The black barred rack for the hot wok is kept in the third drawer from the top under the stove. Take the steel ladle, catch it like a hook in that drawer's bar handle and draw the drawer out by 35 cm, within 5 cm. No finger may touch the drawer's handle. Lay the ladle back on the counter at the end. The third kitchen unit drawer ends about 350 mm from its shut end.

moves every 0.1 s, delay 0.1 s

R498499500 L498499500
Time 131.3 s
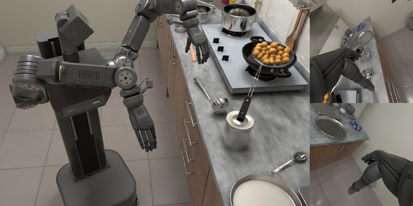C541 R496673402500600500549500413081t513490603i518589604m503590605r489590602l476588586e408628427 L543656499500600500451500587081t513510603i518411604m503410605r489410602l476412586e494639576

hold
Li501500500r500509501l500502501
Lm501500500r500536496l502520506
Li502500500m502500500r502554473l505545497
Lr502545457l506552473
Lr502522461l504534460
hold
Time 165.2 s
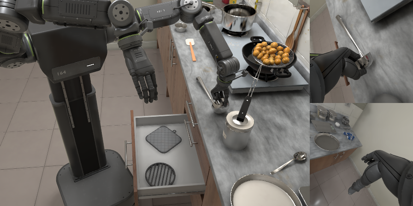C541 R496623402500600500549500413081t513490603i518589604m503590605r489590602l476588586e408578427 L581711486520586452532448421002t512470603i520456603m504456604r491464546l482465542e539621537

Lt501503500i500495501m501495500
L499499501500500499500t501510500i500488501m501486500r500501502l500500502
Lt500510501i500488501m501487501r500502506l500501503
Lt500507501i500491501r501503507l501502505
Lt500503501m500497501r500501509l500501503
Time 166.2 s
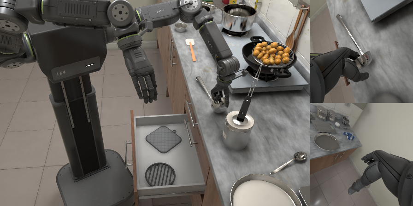C541 R496623402500600500549500413081t513490603i518589604m503590605r489590602l476588586e408578427 L581710486520586452532448421028t513481604i520441606m505441605r492468558l482467548e539621537

L498500503
L498499503
L498498504r499498501
L498497505r500499500
L497495505r500499499
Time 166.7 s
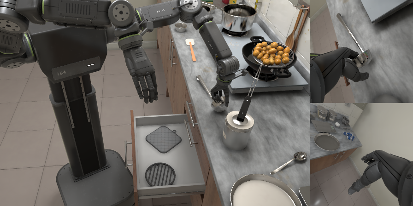C541 R496623402500600500549500413081t513490603i518589604m503590605r489590602l476588586e408579427 L581710487520586452532448421028t513481604i520441606m505441605r492467561l482468550e539621538

L496493507r500499498
L495491509r500501497
L494488514r500501497e494502520
L492484518r500501497e492493520
L489476524e488478520
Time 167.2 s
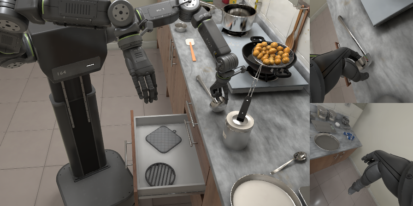C541 R496623402500600500549500413081t513490603i518589604m503590605r489590602l476588586e408578427 L580708490520585452532448421028t513481604i520441606m505441605r491466558l482468550e537622543

L485468528r500500498e484461516
L479459526500500500500
L474453520t500501500i500499500m500498500
L472454513t500507500i500493500m500493500
L474458507t500512500i500488500m500488500
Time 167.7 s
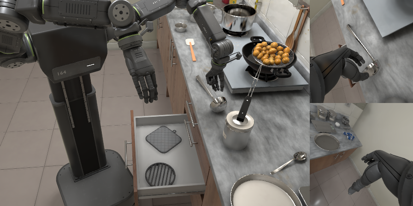C541 R496623402500600500549500413081t513490603i518589604m503590605r489590602l476588586e408578427 L576697498521585451531447421028t513481604i520440606m505441605r492466556l482468550e531607550

L479467504
L484475502
L490484501
hold
hold
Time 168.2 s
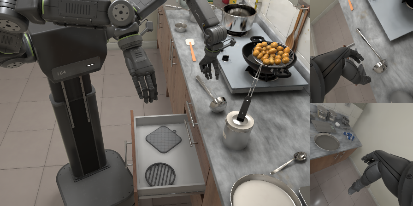C541 R496623402500600500549500413081t513490603i518589604m503590605r489590602l476588586e408579427 L567683501521585452532447421052t513493604i520429606m505429605r492466556l482468550e523596553

hold
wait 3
L497498500
hold
hold
hold
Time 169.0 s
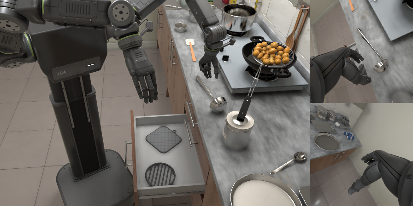C541 R496623402500600500549500413081t513490603i518589604m503590605r489590602l476588586e408579427 L566682501520585452532448421052t513493604i520429606m505429605r492466556l482468550e523596553

hold
hold
hold
hold
hold
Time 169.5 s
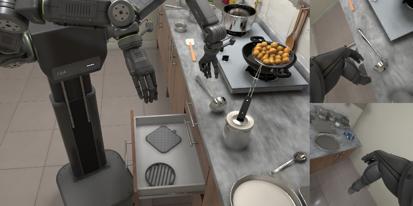C541 R496623402500600500549500413081t513490603i518589604m503590605r489590602l476588586e408579427 L566682501520585452532448421052t513493604i520429606m505429605r492466556l482468550e523596553

hold
hold
hold
hold
hold
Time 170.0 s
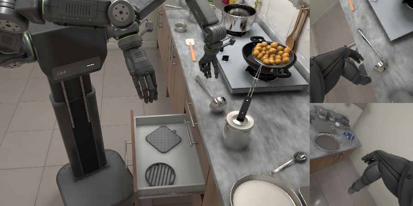C541 R496623402500600500549500413081t513490603i518589604m503590605r489590602l476588586e408579427 L566682501520585452532448421052t513493604i520429606m505429605r492466556l482468550e523596553

done
